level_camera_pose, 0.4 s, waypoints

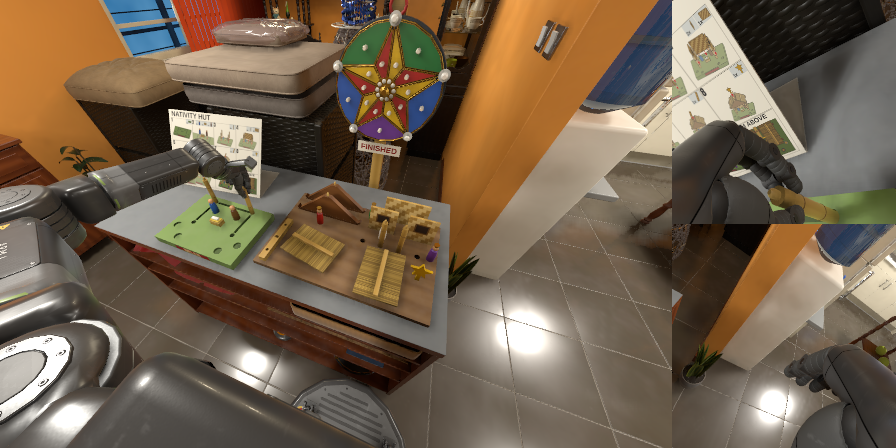R 504 146 145, 0 100 0, 50 0 87, 96, tips 15 -12 123, 21 106 124, 4 106 125, -13 107 122, -28 104 102. L -312 480 598, -1 100 2, 3 2 -100, 7, tips 15 -35 124, 24 -56 125, 6 -57 125, -11 -43 56, -22 -42 51. Base. Head 20 46. Camera 608, 0 73 68, 100 0 0
R626537286500600500550500587096t500500500i500500500m500500500r500500500l500500500 L422620400499600502503502400007t500500500i500500500m500500500r500500500l500500500 B500500500 E500500

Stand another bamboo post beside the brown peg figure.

L422622400499600502503502400000t500486495i498507497m499507497r500501500l501501500
